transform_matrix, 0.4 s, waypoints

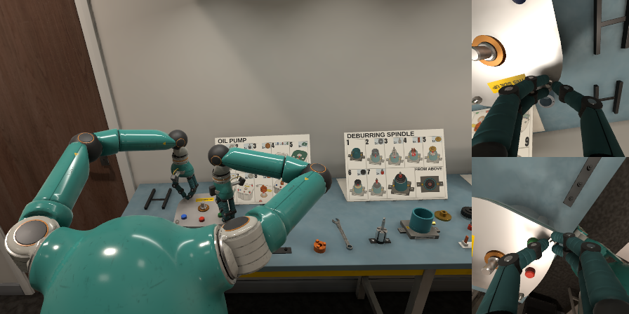R 396 -158 152, 0 0 -100, -85 -53 1, 3, tips 0 -11 145, 12 9 146, -12 9 147. L 535 5 151, 0 0 -100, 26 97 0, 3, tips 0 11 145, 12 -10 146, -12 -9 146. Base. Camera -464 -270 828, 89 6 -46, 4 -100 -6
right matrix: 0.529 -0.849 -0.003 0.396 -0.849 -0.529 -0.005 -0.158 0.002 0.005 -1.000 0.152; gripper: 0.003; thumb: 0.000 -0.011 0.145; index: 0.012 0.009 0.146; middle: -0.012 0.009 0.147
left matrix: -0.965 0.262 0.002 0.535 0.262 0.965 0.000 0.005 -0.002 0.001 -1.000 0.151; gripper: 0.003; thumb: 0.000 0.011 0.145; index: 0.012 -0.010 0.146; middle: -0.012 -0.009 0.146
base: 0.000 0.000 0.000

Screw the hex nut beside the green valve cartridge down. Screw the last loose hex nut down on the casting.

right matrix: 0.071 -0.997 -0.004 0.397 -0.997 -0.071 -0.004 -0.160 0.003 0.004 -1.000 0.146; thumb: 0.000 -0.010 0.146; index: 0.012 0.009 0.147
left matrix: -0.727 0.686 0.003 0.537 0.686 0.727 -0.002 0.004 -0.004 0.001 -1.000 0.145; thumb: 0.000 0.011 0.146; index: 0.012 -0.010 0.147
